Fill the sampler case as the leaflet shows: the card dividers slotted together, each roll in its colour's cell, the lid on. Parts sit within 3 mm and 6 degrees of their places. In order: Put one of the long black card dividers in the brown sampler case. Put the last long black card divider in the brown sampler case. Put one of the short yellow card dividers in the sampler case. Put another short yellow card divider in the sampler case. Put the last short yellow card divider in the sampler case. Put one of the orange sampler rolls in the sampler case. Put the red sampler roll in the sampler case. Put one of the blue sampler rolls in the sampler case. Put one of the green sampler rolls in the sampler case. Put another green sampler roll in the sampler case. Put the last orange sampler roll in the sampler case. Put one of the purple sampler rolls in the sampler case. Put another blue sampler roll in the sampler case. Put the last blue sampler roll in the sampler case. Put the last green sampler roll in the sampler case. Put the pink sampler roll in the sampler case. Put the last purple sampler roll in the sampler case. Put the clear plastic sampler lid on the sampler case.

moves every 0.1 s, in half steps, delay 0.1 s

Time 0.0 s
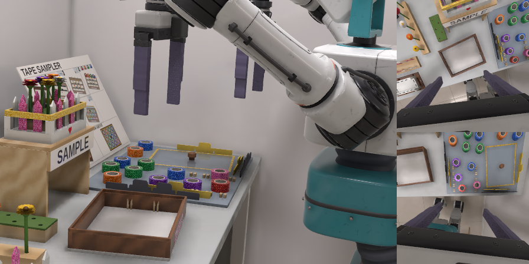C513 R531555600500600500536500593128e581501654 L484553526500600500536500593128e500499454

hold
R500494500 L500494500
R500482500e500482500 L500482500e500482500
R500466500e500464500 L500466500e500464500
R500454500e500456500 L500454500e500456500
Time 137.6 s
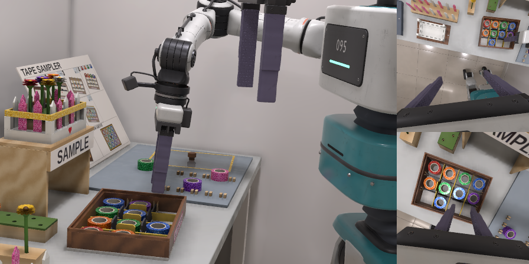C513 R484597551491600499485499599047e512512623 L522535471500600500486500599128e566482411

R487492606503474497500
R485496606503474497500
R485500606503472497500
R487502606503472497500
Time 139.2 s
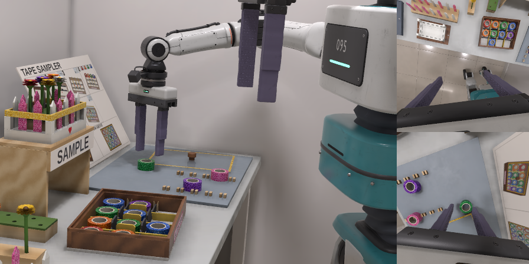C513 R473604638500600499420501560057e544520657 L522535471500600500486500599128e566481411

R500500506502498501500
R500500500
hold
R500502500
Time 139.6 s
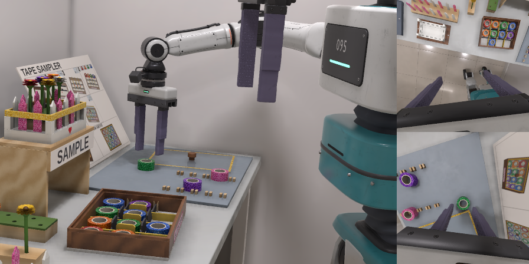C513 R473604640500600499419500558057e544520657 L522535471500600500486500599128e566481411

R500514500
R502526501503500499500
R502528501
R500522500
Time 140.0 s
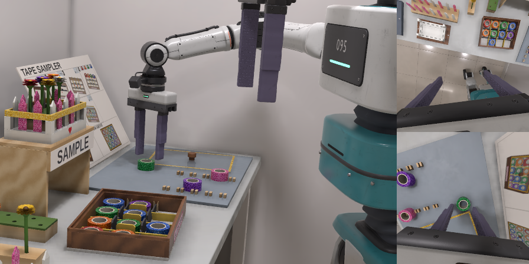C513 R473608640500600501419500558057e543521656 L522535471500600500486500599128e566481411

R500514500
R500504500
hold
R500498500499500502480
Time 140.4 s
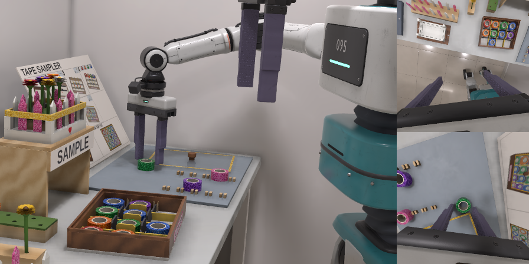C513 R473610640500600501419500558057e543522656 L522535471500600500486500599128e566481411

hold
R500500500500500500500
hold
hold
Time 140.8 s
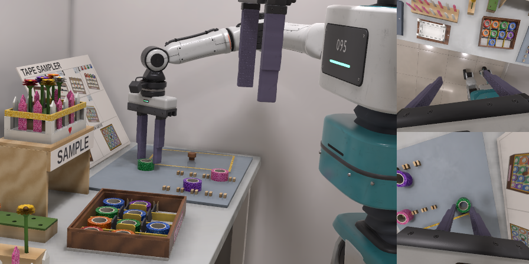C513 R473610640500600500419500558041e543522656 L522535471500600500486500599128e566481411

hold
R500496500500500500495
R500476500
R500452496
R503440475500494500500e504482501
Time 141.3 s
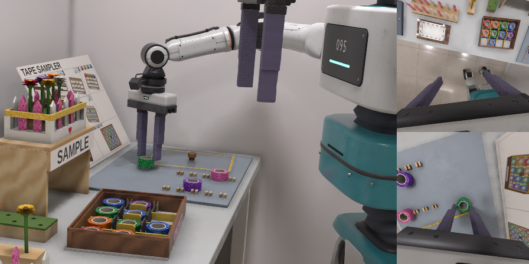C513 R473605639500600500419499558041e544521657 L522535471500600500486500599128e566481411

R504440450500486500500e497478497
R507458421501476498500
R511478401501470498500
R510488392501468498500
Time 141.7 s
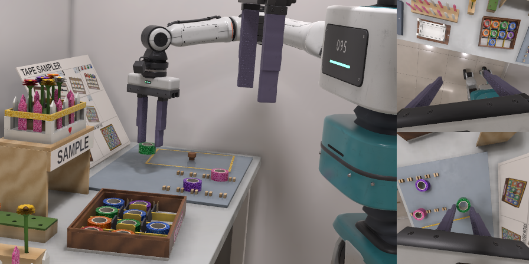C513 R474595624499600501410499544041e542517655 L522535471500600500486500599128e566482411

R510490392498468499500
R510490392498468499500
R510490390498470499500e452482462
R510492390498470499500e450482457
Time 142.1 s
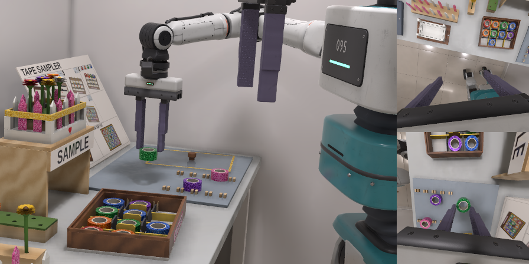C513 R476593600500600501402500521041e532515648 L522535471500600500486500599128e566481411

R510492392498468499500e450486453
R510498392498468499500e448488446
R510500392500468500500
R510502392500468500500
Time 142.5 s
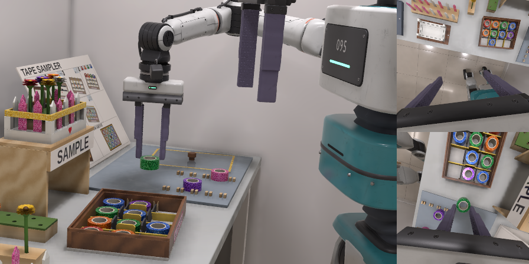C513 R478592576500600501400500497041e520512636 L522535471500600500486500599128e566482411

R510504390498468499500
R510508392498468499500
R510510392497468501500e459496418
R510512392499470502500
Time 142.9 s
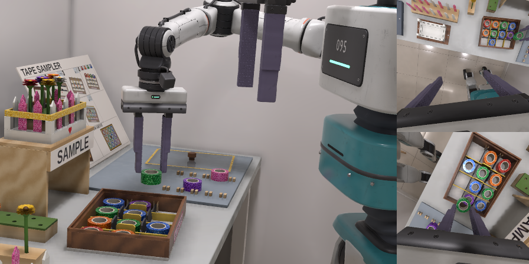C513 R480594552501600501404501473041e510512619 L522535471500600500486500599128e566482411

R510514392499470502500
R509516394498468499500
R509516394498468499500
R508516398497470501500e486512404
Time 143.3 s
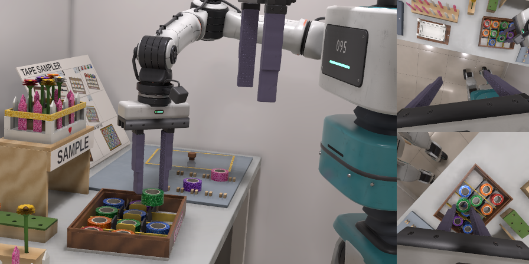C513 R482597529501600501413501451041e504515598 L522535471500600500486500599128e566482411

R507514404499472502500
R507510428499478502500
R504508452497486501500
R501504477497494501500
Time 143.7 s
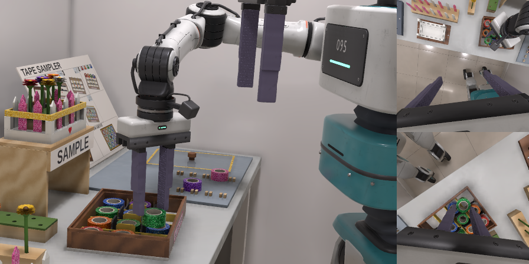C513 R484600512500600501422501437041e503517583 L522535471500600500486500599128e566481411

hold
hold
hold
R499514502
R502528501498500499500
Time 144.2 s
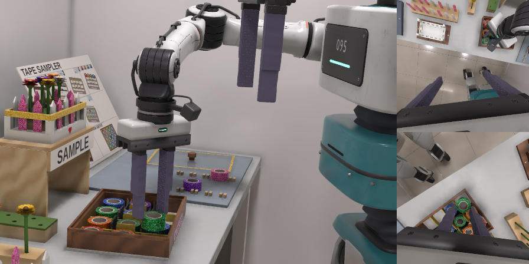C513 R484600511500600500423500437041e503518582 L522535471500600500486500599128e566481411

R502532501
R500530500
R498526499
R500520500500500500510
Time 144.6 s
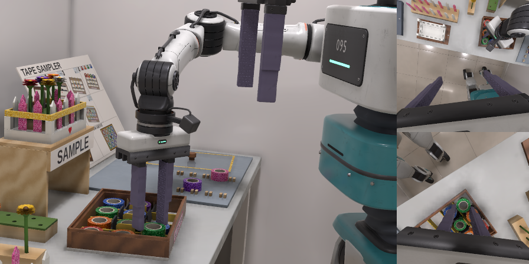C513 R484607512500600500423500437041e503522582 L522535471500600500486500599128e566481411

R500510500500500500506
hold
hold
R500500500
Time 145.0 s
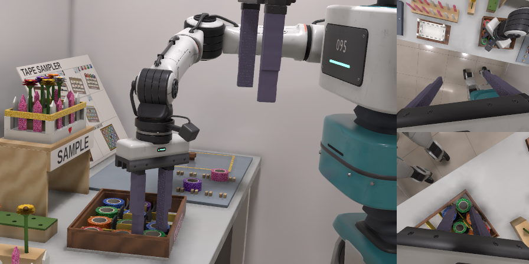C513 R484609512500600500423500437051e503523582 L522535471500600500486500599128e566481411

hold
R500496500
R499476502e500478500
R502456507
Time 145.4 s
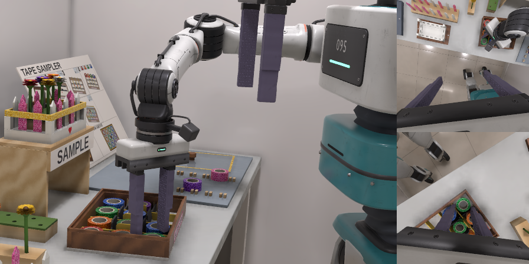C513 R484608512500600500423500437047e503521582 L522535471500600500486500599128e566481411

R512454537500508500500
R523464569500514500500
R527476590500518500500
R531484598500520500500
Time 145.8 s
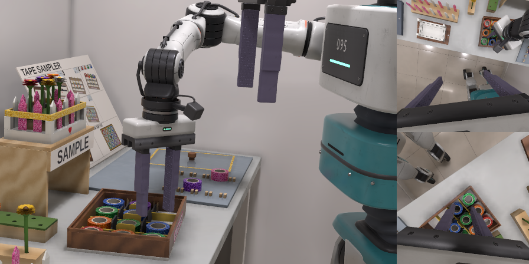C513 R487599522499600499418499442047e504515597 L522535471500600500486500599128e566481411

R532488600501520498500e522480599
R533490603501520498510e528482593
R533490603501522498500e537488598
R533492603501522498500
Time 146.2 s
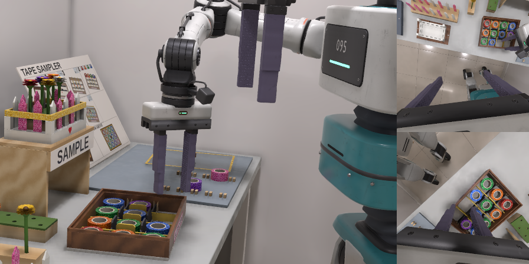C513 R494596543499600499411499455047e510512619 L522535471500600500486500599128e566482411

R531496602503520497500
R532500600503520497500
R534504601501520498500
R533506603501522498500e576510585
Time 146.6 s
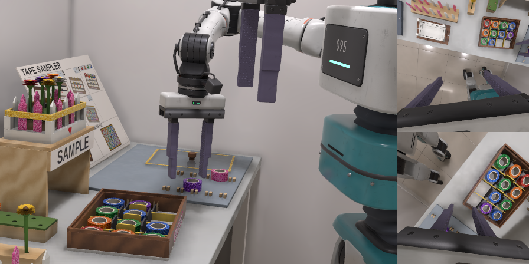C513 R501595565500600499405499470057e523513640 L522535471500600500486500599128e566482411

R531508602503522499500
R530510600503520499500
R533514598501520498500
R532516600500520500500
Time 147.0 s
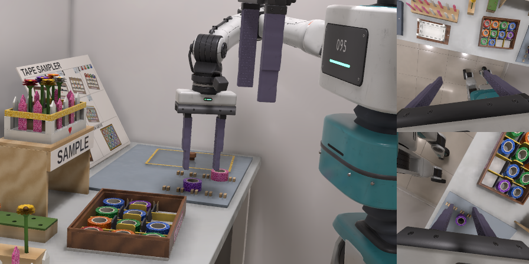C513 R508597587500600499401500486057e544518656 L522535471500600500486500599128e566481411

R532518600503520499500
R531518598503520499500
R528518593503518499500
R527516586502516501500
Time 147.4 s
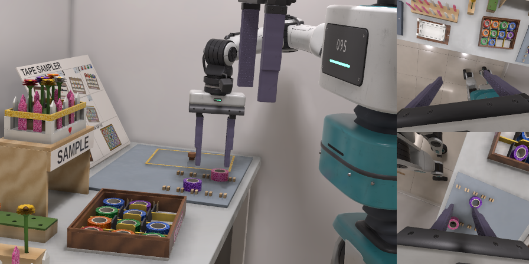C513 R515601609500600499400500501057e569525665 L522535471500600500486500599128e566481411

R520512566502514501500e574520507
R513508544503510499500e544518502
R507504522
hold
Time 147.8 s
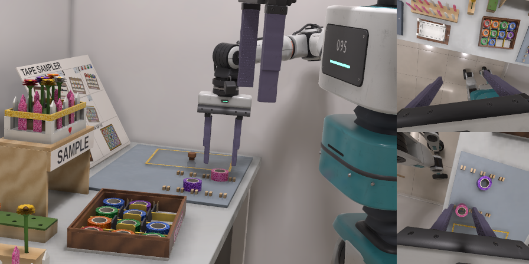C513 R519603622500600500400500510057e580528665 L523535471500600500486500599128e566481411

R500500500500500500500
hold
R500502500
R498514499
